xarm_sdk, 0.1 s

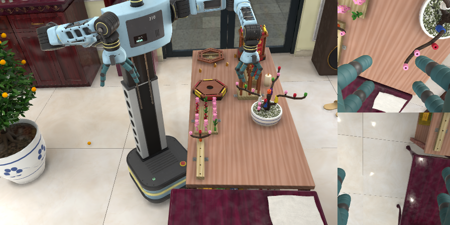R 455 -287 569, 0 0 -100, 47 88 0, 112, tips 19 -66 131, 19 66 131, -19 66 131, -19 -66 131. L 505 328 349, 11 -10 -99, 23 97 -7, 50, tips 18 33 131, 19 -33 131, -19 -33 131, -19 33 131. Base. Camera 1416 -566 1197, -69 34 -64, 51 86 -9
right.set_servo_cartesian([454.9, -286.6, 569.1, -179.9, -0.1, 151.7])
right.set_gripper_position(850)
right.move_thumb(18.6, -65.9, 131.1)
right.move_index(18.6, 65.7, 131.2)
right.move_middle(-18.6, 65.7, 131.2)
right.move_ring(-18.6, -65.7, 131.2)
left.set_servo_cartesian([504.7, 328.1, 348.7, -175.8, 7.2, 167.3])
left.set_gripper_position(382)
left.move_thumb(18.4, 33.1, 130.9)
left.move_index(18.6, -33.3, 130.6)
left.move_middle(-18.6, -33.1, 131.0)
left.move_ring(-18.6, 32.8, 131.1)
base.move(0.0, 0.0, 0.0)

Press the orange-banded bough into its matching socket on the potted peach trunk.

right.set_servo_cartesian([454.7, -286.8, 569.2, -180.0, -0.2, 151.7])
left.set_servo_cartesian([492.7, 265.7, 317.5, -178.6, 3.7, 193.4])
left.set_gripper_position(384)
left.move_thumb(18.4, 33.5, 130.9)
left.move_index(18.6, -33.8, 130.5)
left.move_middle(-18.6, -33.8, 130.9)
left.move_ring(-18.6, 33.4, 130.8)
